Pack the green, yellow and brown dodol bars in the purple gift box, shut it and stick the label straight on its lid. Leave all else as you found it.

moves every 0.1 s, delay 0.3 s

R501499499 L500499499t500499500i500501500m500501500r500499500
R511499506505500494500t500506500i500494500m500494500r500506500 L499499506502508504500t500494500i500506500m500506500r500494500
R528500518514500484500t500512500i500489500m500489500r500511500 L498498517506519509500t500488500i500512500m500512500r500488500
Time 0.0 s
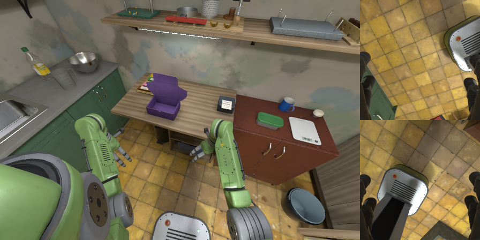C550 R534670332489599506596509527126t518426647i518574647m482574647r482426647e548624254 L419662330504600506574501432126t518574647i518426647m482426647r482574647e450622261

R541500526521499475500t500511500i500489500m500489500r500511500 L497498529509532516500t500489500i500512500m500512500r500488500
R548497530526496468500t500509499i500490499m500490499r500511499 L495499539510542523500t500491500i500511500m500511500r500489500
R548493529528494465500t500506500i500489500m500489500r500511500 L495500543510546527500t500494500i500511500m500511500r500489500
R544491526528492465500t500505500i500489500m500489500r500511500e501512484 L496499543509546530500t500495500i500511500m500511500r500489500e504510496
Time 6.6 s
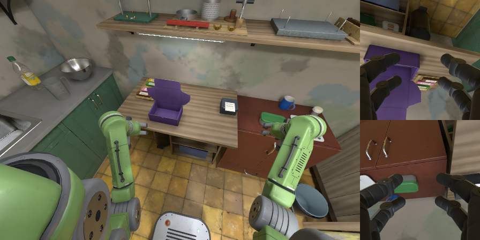C550 R616642348521585548409500541043t518470647i518529647m482529647r482470647e567621258 L444642353499585553400500499053t518535647i518466647m482466647r482535647e454639261

B519558473
B520561471
B521563470
B522565470
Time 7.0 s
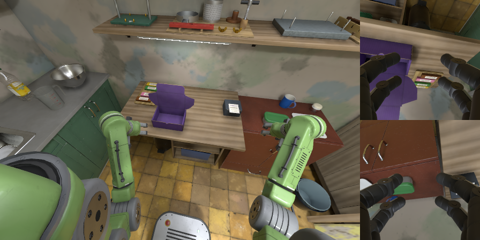C550 R616642348522585548409500541043t518470647i518529647m482529647r482470647e568621257 L444642353499585553400500499053t518535647i518466647m482466647r482535647e455639260

B522566470
B522567469
B522568468
B523569468
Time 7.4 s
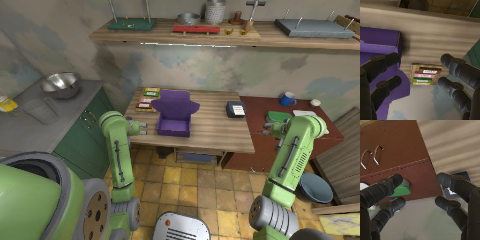C550 R616642348522585548409500541043t518470647i518529647m482529647r482470647e568621257 L444642353499585553400500499053t518535647i518466647m482466647r482535647e455639260

B523568468
B523567468
B522567469
B521566470
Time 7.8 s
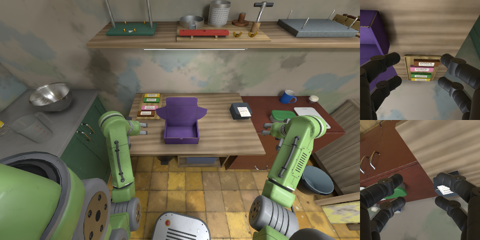C550 R616642348522585548409500541043t518470647i518529647m482529647r482470647e568621257 L444642353499585553400500499053t518535647i518466647m482466647r482535647e455639260

B521564470
B521562471
B520559472
B518556474
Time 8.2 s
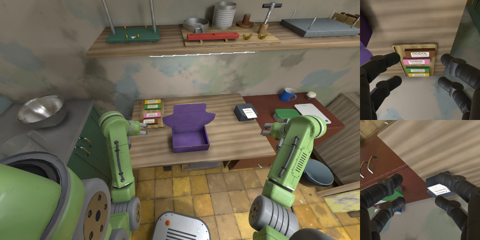C550 R616642348522585548409500541043t518470647i518529647m482529647r482470647e568621257 L444642353499585553400500499053t518535647i518466647m482466647r482535647e455639260

B517553475
B516550477
B515546478
B514542480
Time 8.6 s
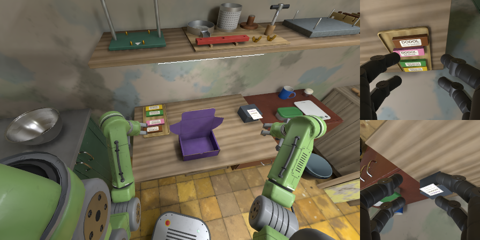C550 R616642347522585548409500541043t518470647i518529647m482529647r482470647e568621257 L444642353499585553400500499053t518535647i518466647m482466647r482535647e455639260

B512539482
B510534484
B509529486
B508524489
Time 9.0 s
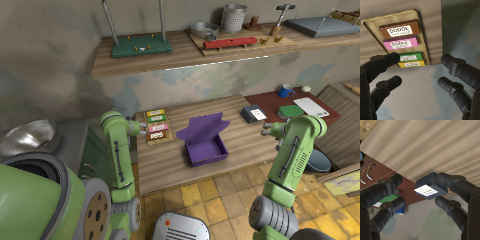C550 R616642347522585548409500541043t518470647i518529647m482529647r482470647e568621257 L444642353499585553400500499053t518535647i518466647m482466647r482535647e455639260

B506520491
B504515493
B503509496
B502504498
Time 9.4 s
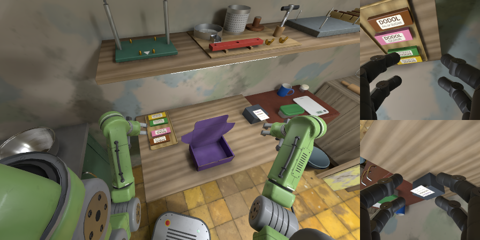C550 R616642347522585548409500541043t518470647i518529647m482529647r482470647e567621257 L444642353499585553400500499053t518535647i518466647m482466647r482535647e454639261

hold
hold
hold
hold
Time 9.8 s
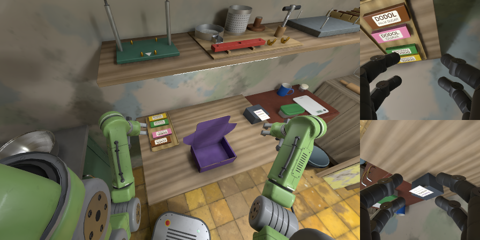C550 R616642347522585548409500541043t518470647i518529647m482529647r482470647e566621257 L444642353499585553400500499053t518535647i518466647m482466647r482535647e453639261

hold
hold
R499503499e500503500 L499503499e500503500
R500510499e500510500 L500510499e500510500
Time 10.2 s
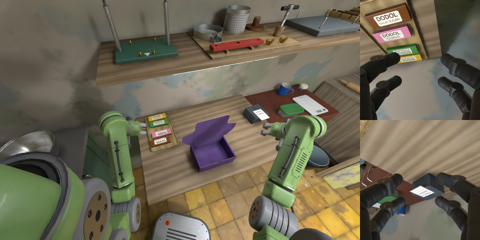C550 R616642348522585548409500541043t518470647i518529647m482529647r482470647e565621258 L444642353499585553400500499053t518535647i518466647m482466647r482535647e452639262

R500517499e500518500 L500517499e500518500
R500523499e500522500 L500523499e500522499
R500526499e500524499 L500526499e500524498
R500525499e500524500 L500525499e500524499
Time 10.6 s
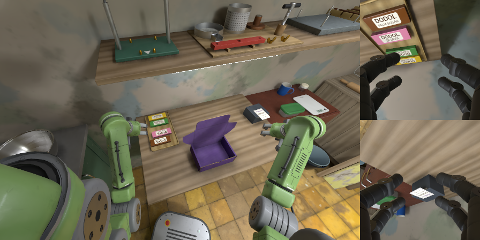C550 R616643348522585548409500541043t518470647i518529647m482529647r482470647e565620258 L444643353499585553400500499053t518535647i518466647m482466647r482535647e452638262

R499521499e500523500 L499522499e500523501
R499520499e500522501 L499520499e500522501
R500520499e500521501 L500520499e500521501
R500515499e501519502 L500515499e500519503
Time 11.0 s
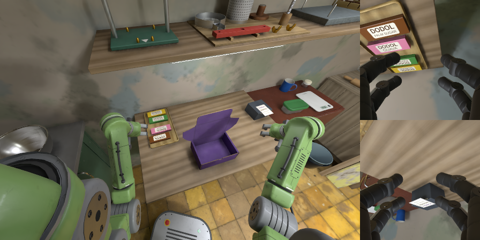C550 R616644348522585548409500541043t518470647i518529647m482529647r482470647e565620257 L444644353499585553400500499053t518535647i518466647m482466647r482535647e452639261

R500507499e501512502 L500508499e499512504
hold
hold
hold
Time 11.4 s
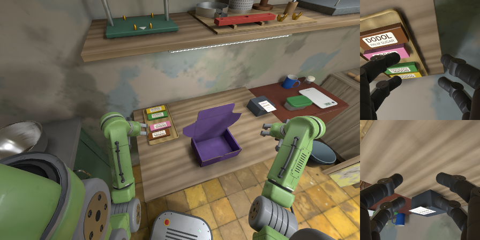C550 R616643348522585548409500541043t518470647i518529647m482529647r482470647e565621258 L444643353499585553400500499053t518535647i518466647m482466647r482535647e452639261

hold
L501501501500507500500
L504503503499514501500
L506506504499521501500
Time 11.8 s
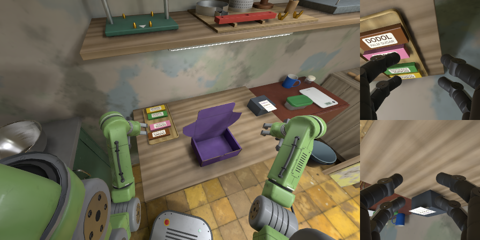C550 R616642348522585548409500541043t518470647i518529647m482529647r482470647e565621258 L444642353499585553400500499053t518535647i518466647m482466647r482535647e452640262

L507507505499525501500
L508507506499527501500
L508506507498527501500
L508507507498527501500
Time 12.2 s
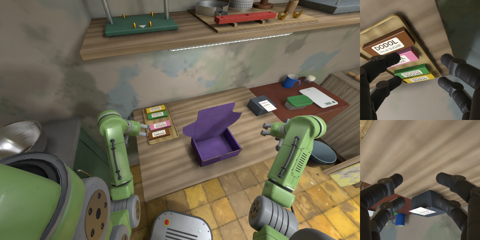C550 R616643348522585548409500541043t518470647i518529647m482529647r482470647e565621258 L446644355511586551403499522053t518535647i518466647m482466647r482535647e451639264

L509507506498527501500
L509506506499527501500
L508506507499527501500
L508507507499527501500
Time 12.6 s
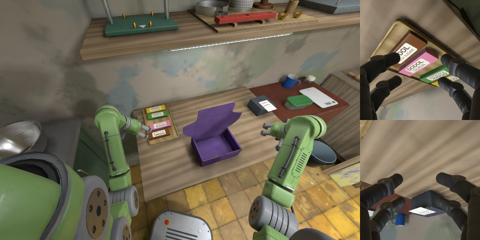C550 R616643348522585548409500541043t518470647i518529647m482529647r482470647e565621258 L450648358528587540420498560053t518535647i518466647m482466647r482535647e449638270

L509506507498526501500
L508505506499522501500
L506504504499517501500
L503502501500510500500
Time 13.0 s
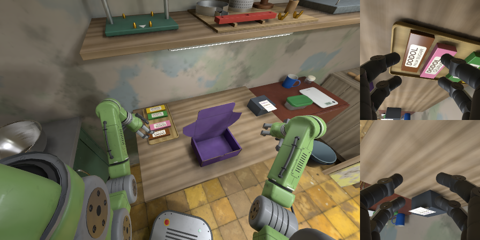C550 R616643347522585548409500541043t518470647i518529647m482529647r482470647e565621258 L455651360540588524450499587053t518535647i518466647m482466647r482535647e447634279

hold
L500499498500500500500
hold
hold
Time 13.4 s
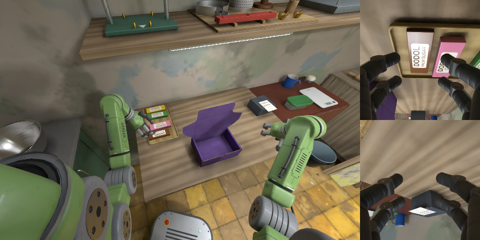C550 R616643347522585548409500541043t518470647i518529647m482529647r482470647e565621257 L457653362544589514470500596053t518535647i518466647m482466647r482535647e446630286

L507505501t500499500i500501500m500501500r500499500
L515510503t500496499i500507499m500507499r500494499
L523514504t500498500i500501500m500501500r500498500
L527517504
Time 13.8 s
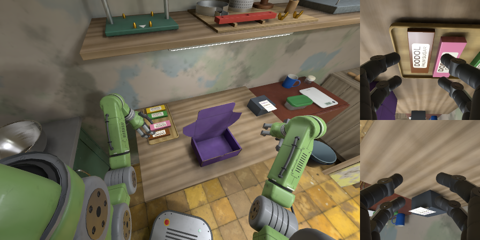C550 R616642347522585548409500541043t518470647i518529647m482529647r482470647e565621258 L457653362544589514470500595053t518535647i518466647m482466647r482535647e446630286

L523516503
L516514502
L509511502
L506509500
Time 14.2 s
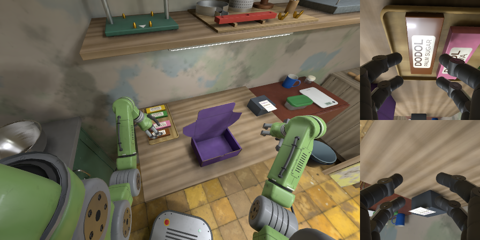C550 R616643347522585548409500541043t518470647i518529647m482529647r482470647e565621258 L467660364543589513470500595049t518533647i518468647m482468647r482532647e449634286

L504505496
L503502493
L501504494
L500507497
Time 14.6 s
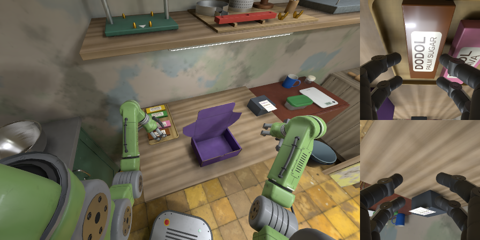C550 R616643347522585548409500541043t518470647i518529647m482529647r482470647e565621258 L471664365543589514470500595050t518533647i518467647m482467647r482532647e450637285

L500509498
L500507499
hold
hold
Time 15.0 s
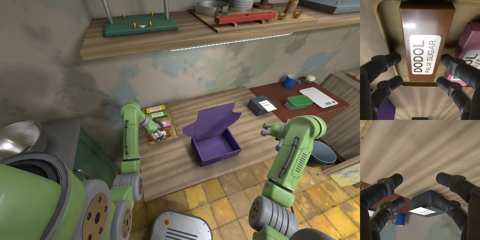C550 R616643347522585548409500541043t518470647i518529647m482529647r482470647e565621258 L472666364543589514470500595050t518534647i518468647m482467647r482532647e451638283

L500501498i500496501
hold
Lt500497500i500501501m500503500r500497500
Lt500491500i500504500m500509500r500495500
Lt500495500i500505500m500505500r500495500
Lt500501500i500501500m500506500r500495500
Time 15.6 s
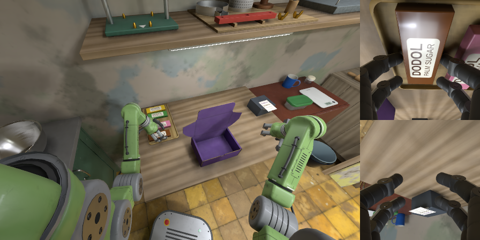C550 R616643347522585548409500541043t518470647i518529647m482529647r482470647e565621258 L472667364544589514470500595047t518533647i518470646m482467647r482532647e451638283

Lm500505500r500495500
Lt500497499i500502499m500502499r500498499
Lt500490498i500508498m500507498r500493498
Lt500485496i500515496m500513495r500487495
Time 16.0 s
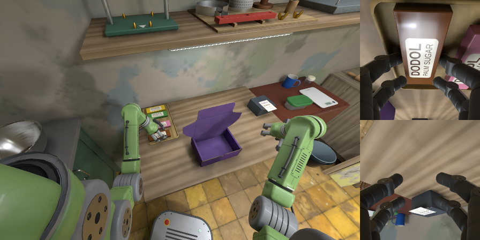C550 R616643347522585548409500541043t518470647i518529647m482529647r482470647e565621258 L472667364543589514470500595044t518531647i518471647m482474647r482527647e451638283

Lt500484496i500519495m500516495r500484495
Li500520495
Lt500485496
hold
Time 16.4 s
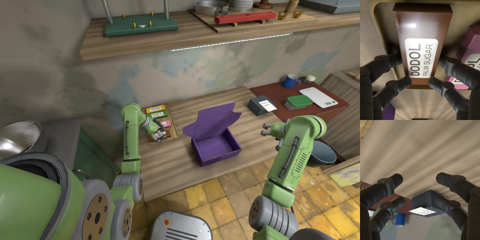C550 R616643347522585548409500541043t518470647i518529647m482529647r482470647e565621258 L472667364543589514470500595041t518528646i518471646m482484644r482517644e451638283

hold
L498489498
L496476497
L499465492500497500500t500487497i500519495m500499501r500501501
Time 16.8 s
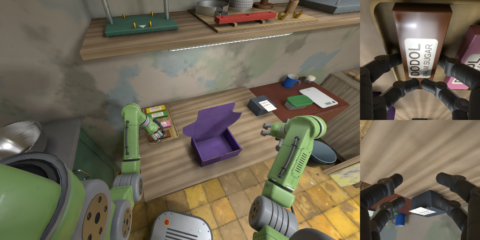C550 R616643347522585548409500541043t518470647i518529647m482529647r482470647e565621258 L472667364544589514470500595040t518528646i518472646m482492641r482509641e451638283

L504461484500492500500t500489497i500518495m500497501r500503501
L515469472500486500500t500487497i500520495m500499501r500501501
L525481463500480500500t500486496i500521494m500501499r500499500
L530488459500477500500
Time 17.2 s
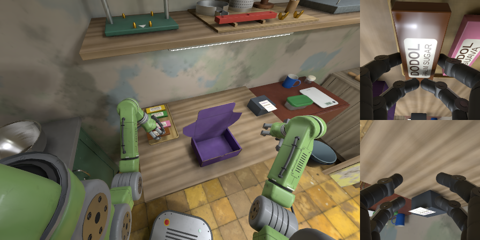C550 R616643347522585548409500541043t518470647i518529647m482529647r482470647e565621257 L472656361543589515467500594041t518528647i518471647m482492642r482509642e451635283

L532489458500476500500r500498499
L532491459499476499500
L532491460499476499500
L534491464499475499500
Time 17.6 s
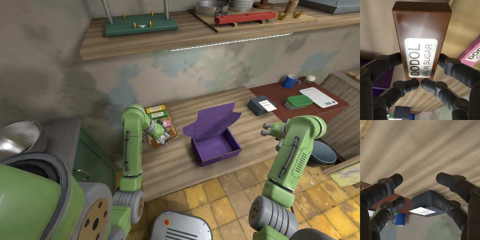C550 R616642347522585548409500541043t518470647i518529647m482529647r482470647e565621258 L482648347536589528440499580040t518528647i518471646m482492641r482509642e454636269

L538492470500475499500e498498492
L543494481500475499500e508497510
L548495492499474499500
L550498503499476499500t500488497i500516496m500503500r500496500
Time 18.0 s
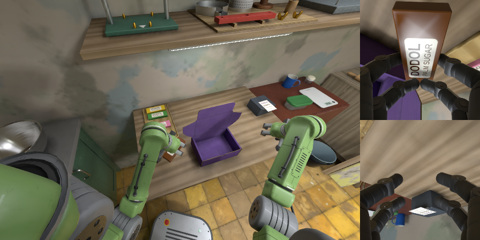C550 R616643348522585548409500541043t518470647i518529647m482529647r482470647e565621258 L496645331523589539415499552040t518528647i518471646m482492641r482508641e453637254

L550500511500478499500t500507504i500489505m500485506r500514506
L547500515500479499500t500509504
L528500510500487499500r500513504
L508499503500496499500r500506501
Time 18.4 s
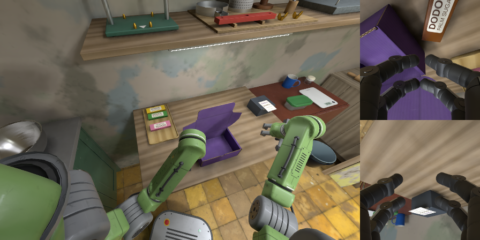C550 R616643348522585548409500541043t518470647i518529647m482529647r482470647e565621258 L517644329508589545402500518004t518513643i518492641m482493641r482508642e461634261

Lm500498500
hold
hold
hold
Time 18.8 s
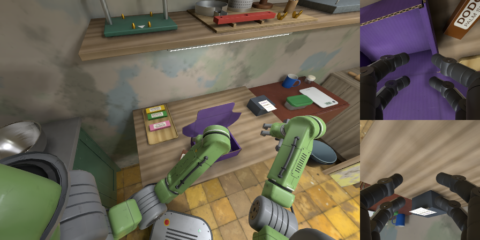C550 R616643347522585548409500541043t518470647i518529647m482529647r482470647e564622258 L526643333500589546400500501029t518522647i518478647m482478647r482522647e472630267

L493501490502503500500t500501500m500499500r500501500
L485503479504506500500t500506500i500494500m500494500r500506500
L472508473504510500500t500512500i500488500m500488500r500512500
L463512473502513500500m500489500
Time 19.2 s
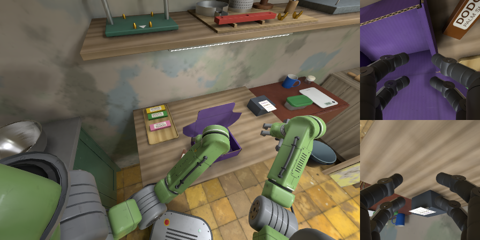C550 R616643348522585548409500541043t518470647i518529647m482529647r482470647e565621258 L526643333501589546400500502029t518523647i518477647m482477647r482522647e473630267

L458515474501514500500
L459517476500514500500
L466514480500512500500
L475510485500509500500i500499500
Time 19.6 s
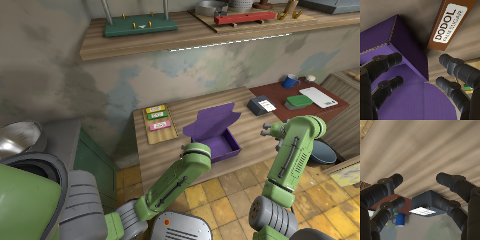C550 R616643348522585548409500541043t518470647i518529647m482529647r482470647e565622258 L514647322509587549402500518050t518534647i518467647m482467647r482533647e458636257

L486506491
L495502497500501501500
hold
hold
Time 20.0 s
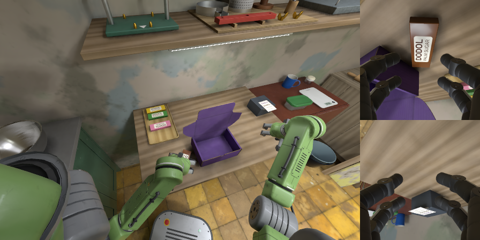C550 R616643348522585548409500541043t518470647i518529647m482529647r482470647e565621258 L501653314517586547406500534053t518535647i518465647m482465647r482534647e440637243

hold
hold
hold
L499500499
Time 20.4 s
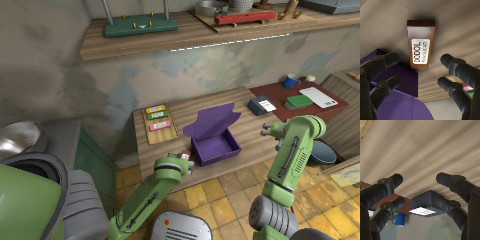C550 R616643348522585548409500541043t518470647i518529647m482529647r482470647e565621258 L501653314517587547406500534053t518535647i518465647m482465647r482534647e438637242

L499500499
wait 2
L501505505
L504512511
L506518517
L508520519
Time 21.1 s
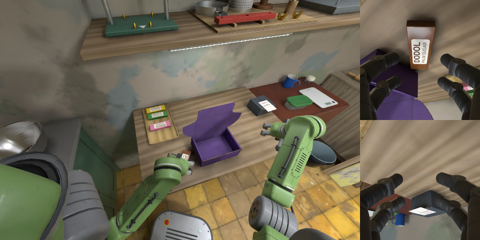C550 R616643348522585548409500541043t518470647i518529647m482529647r482470647e565621258 L501654314517587547406500534053t518535647i518465647m482465647r482534647e438637242

L506519516
L504515512
L502512507
L501511504
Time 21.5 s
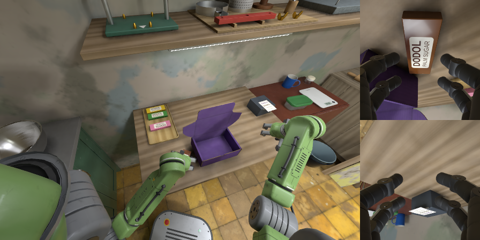C550 R616643348522585548409500541043t518470647i518529647m482529647r482470647e565621258 L504662322517587547406500534053t518535647i518465647m482465647r482534647e442639244

L501509503
L501506503
L500504502
hold
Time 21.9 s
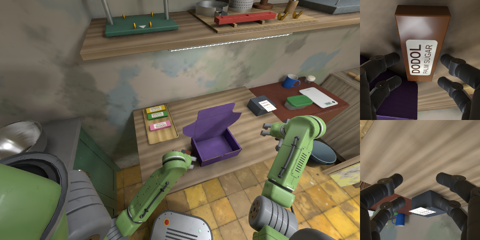C550 R616643348522585548409500541043t518470647i518529647m482529647r482470647e565622258 L505667325517587547406499534053t518535647i518465647m482465647r482534647e444641245

L499502499
hold
Lt500497500i500502500m500503500r500497500
Lt500491500i500508500m500509500r500491500
Lt500488500i500512500m500512500r500488500
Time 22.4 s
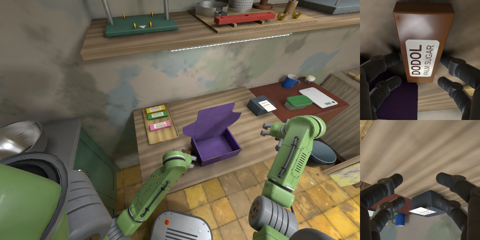C550 R616643348522585548409500541043t518470647i518529647m482529647r482470647e565622258 L505668326517586547406500534053t518535647i518465646m482465647r482534647e444641245

Lt500494500m500505500r500494500
Lt500502500i500499500m500505500r500495500
Lt500494498i500507498m500505498r500494498
Lt500488497i500513497m500512496r500487496
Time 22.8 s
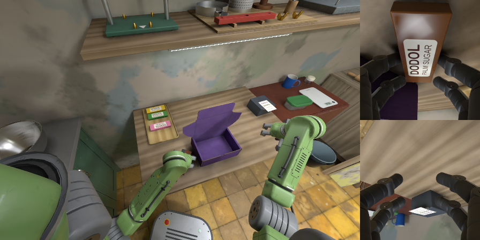C550 R616643348522585548409500541043t518470647i518529647m482529647r482470647e565622258 L505668326517586547406500534043t518528647i518469647m482474647r482526647e444641245

Lt500484495i500520495m500517494r500483494
Lm500513496r500487495
Lt500485496i500521495m500509498r500492497
Lm500503499
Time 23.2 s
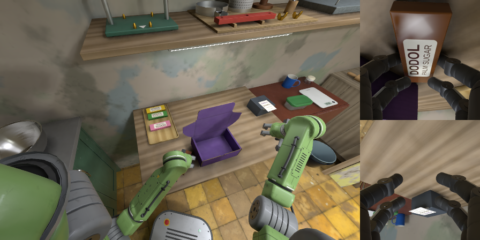C550 R616643348522585548409500541043t518470647i518529647m482529647r482470647e565621258 L505668326517586547406500534041t518527647i518470646m482482644r482517645e444641245

Lr500499500
hold
L499500499
L498490497
L498476495
L501461495500499500500t500488496i500519495m500499501r500501501
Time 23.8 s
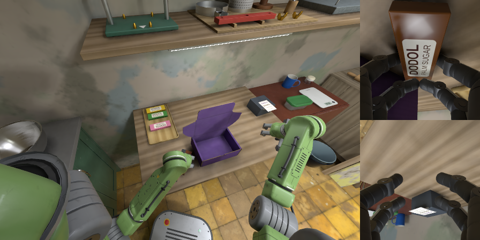C550 R616643348522585548409500541043t518470647i518529647m482529647r482470647e565621258 L505668326517586547406500534040t518526647i518470646m482492641r482507641e444641245

L506454498500497500500t500487496i500521494m500500501r500500501e519495520
L518456505500492500500
L530464513500487500500i500520495
L538477517500484500500i500519495m500499500r500501500
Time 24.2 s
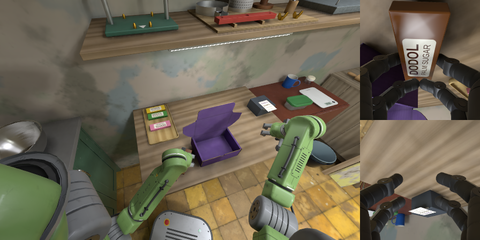C550 R616643348522585548409500541043t518470647i518529647m482529647r482470647e565621258 L505659325517587547406500534040t518526647i518470647m482492641r482507641e446640247

L542489517500482500500t500488497i500518496
L543495517500481500500t500489497i500517496m500498500r500502500
L542498516500482499500m500498501
L542499516500482499500i500518495m500499500
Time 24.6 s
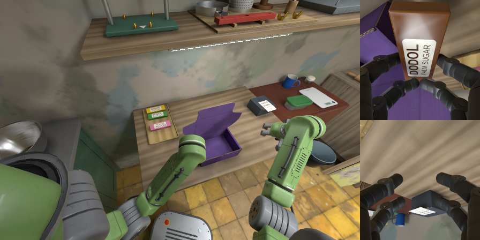C550 R616643348522585548409500541043t518470647i518529647m482529647r482470647e565622258 L516645330508587549401500517041t518526647i518470647m482492642r482508642e462635261

L540500516501482499500t500487497i500520495m500501500r500499500
L534501513501485499500t500487496i500521494m500502499r500498499
L526501510500488499500
L514500505i500519495m500501500r500499500
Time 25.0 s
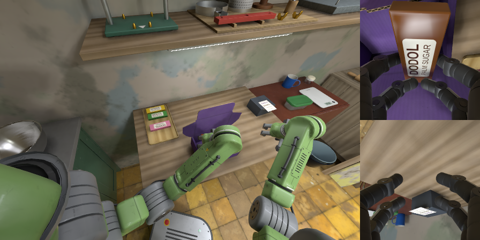C550 R616643347522585548409500541043t518470647i518529647m482529647r482470647e565622258 L535644338494587549401499489041t518526647i518470647m482490643r482509642e481627271

L503499501
L498499499501500499500m500499500r500501500
Lt501488496i500518495r500502500
Lt501489497i500517496m500498501r500502501
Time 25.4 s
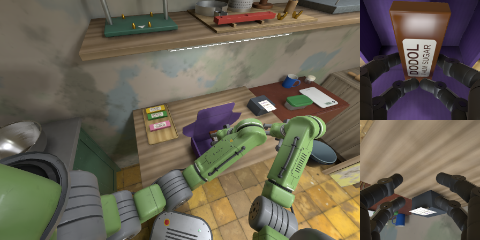C550 R616643347522585548409500541043t518470647i518529647m482529647r482470647e564622257 L546644342485587547404499471041t518526647i518470647m482492642r482508642e493620277

L499500500t500488497i500518496
L496503504500501500500t500487496i500520495m500501500r500499500
L493507507m500502499r500498499
L491514507500501500500i500519495
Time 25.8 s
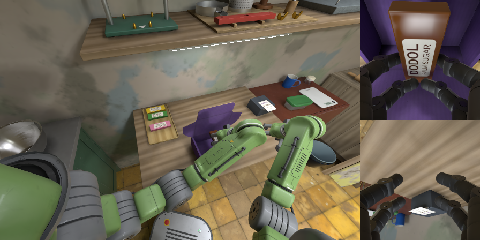C550 R616643347522585548409500541043t518470647i518529647m482529647r482470647e565622258 L546644342485586548404500471041t519526647i518470647m482491642r482509642e494620277

L492519506m500500499
L495523503
L498526501m500499500r500501500
R499499499 L499528499
